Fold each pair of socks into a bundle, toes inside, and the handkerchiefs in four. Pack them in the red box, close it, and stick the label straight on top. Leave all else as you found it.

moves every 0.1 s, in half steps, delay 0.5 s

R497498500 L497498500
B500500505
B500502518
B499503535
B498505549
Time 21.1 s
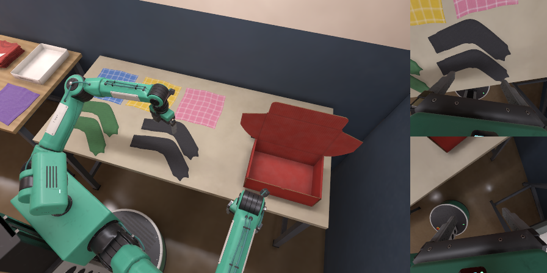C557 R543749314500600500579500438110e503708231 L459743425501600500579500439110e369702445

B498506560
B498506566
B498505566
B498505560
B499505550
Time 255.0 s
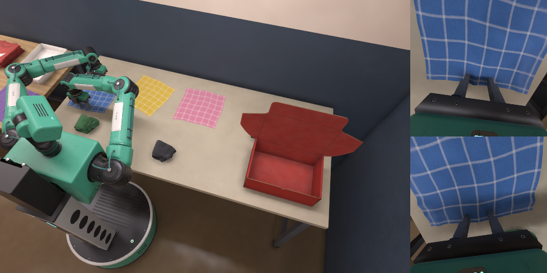C557 R328797495500600500597500475042e412721460 L340796549500600500403500523042e264733496

hold
hold
hold
R500506497500500500503
hold
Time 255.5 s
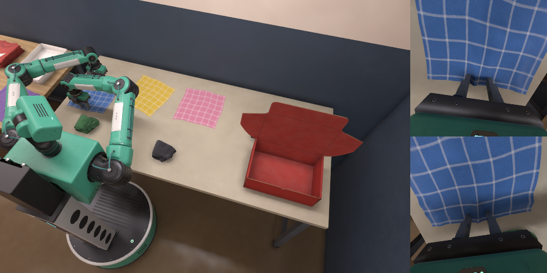C557 R328797495500600501597500475035e412721460 L341796549500600501403500523038e264733496

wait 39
R502506499498500501494 L500504497498500501494
hold
L500504497500500500500
hold
hold
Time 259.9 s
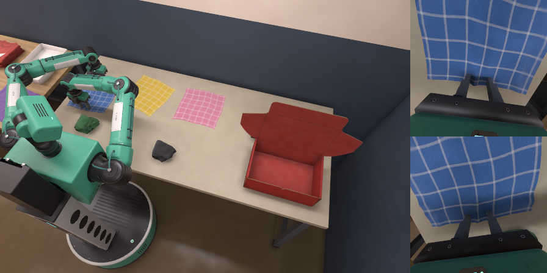C557 R328797495500600501597500475038e412720460 L341796549500600500403500523038e264733496

hold
hold
hold
hold
hold
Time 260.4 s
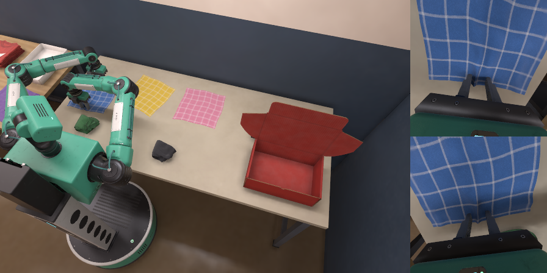C557 R328797495500600500597500475032e412721460 L341796549500600500403500523032e264733496

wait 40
R500506497500500500494 L499504498498500501494
hold
hold
R502506499501498502497 L500504497500500500500
hold
R502506499500500500500
hold
hold
hold
R500506497500500500503
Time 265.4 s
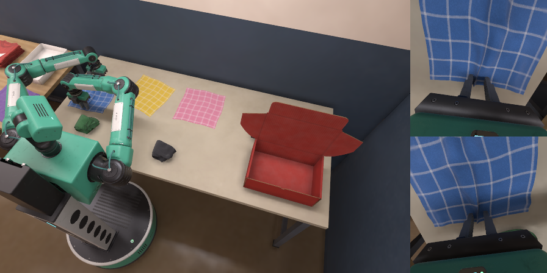C557 R328797495500600500597500475023e412721460 L340796549500600500403500523026e264733496

hold
hold
R502506499500500500497
hold
hold
hold
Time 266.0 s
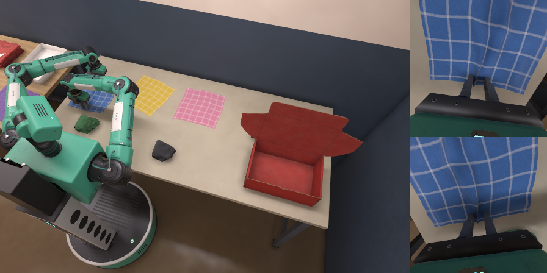C557 R328797495500600500597500475026e412721460 L340796549500600500403500523026e264733496

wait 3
R500506497500500500503
hold
hold
R502506499500500500497
hold
hold
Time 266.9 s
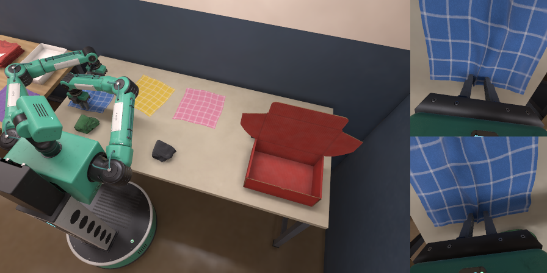C557 R328797495500600500597500475023e412721460 L340796549500600500403500523026e264733496

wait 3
R500506497500500500503
hold
R500506497500500500497
hold
hold
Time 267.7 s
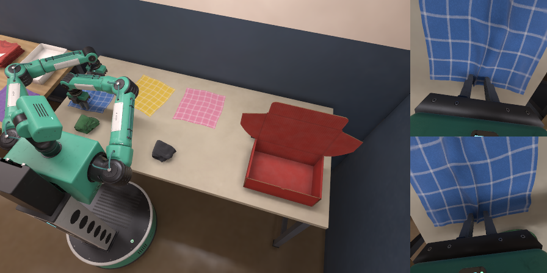C557 R328797495500600500597500475023e412721460 L340796549500600500403500523026e264733496

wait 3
R502506499500500500503
hold
hold
R500506497500500500497
hold
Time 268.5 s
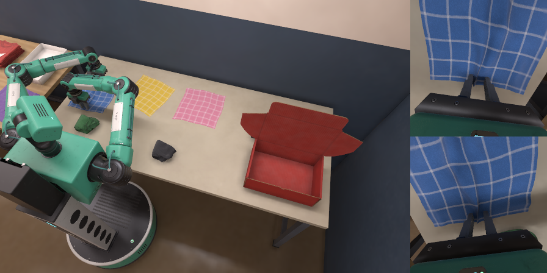C557 R328797495500600500597500475023e412721460 L340796549500600500403500523026e264733496

hold
hold
hold
hold
R500506497500500500503
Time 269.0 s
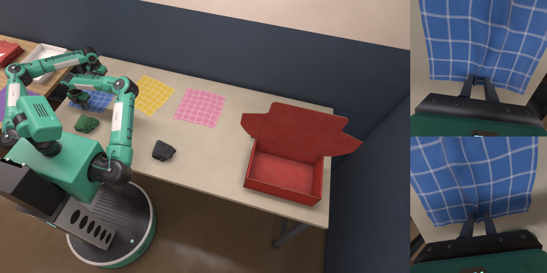C557 R328797495500600500597500475024e412721460 L340796549500600500403500523026e264733496

hold
hold
R502506499498500501497
hold
R500506497500500500497 L502504499500500500494
hold
R500506497500500500497
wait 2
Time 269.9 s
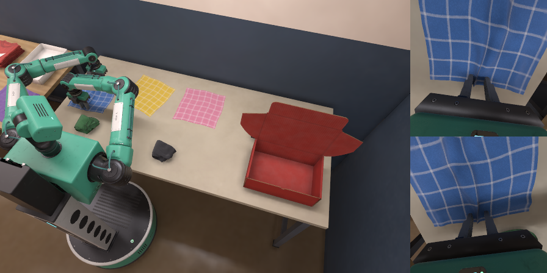C557 R328797495500600500597500475023e412721460 L340796549500600500403500523026e264733496

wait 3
R502506499500500500503
hold
hold
R500506497500500500497
hold
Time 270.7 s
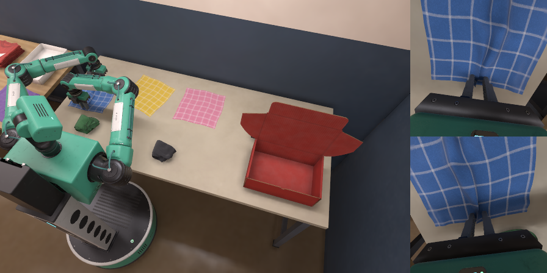C557 R328797495500600500597500475018e412721460 L341796549500600501403500523021e264733496

hold
hold
hold
hold
R500506497500498500503
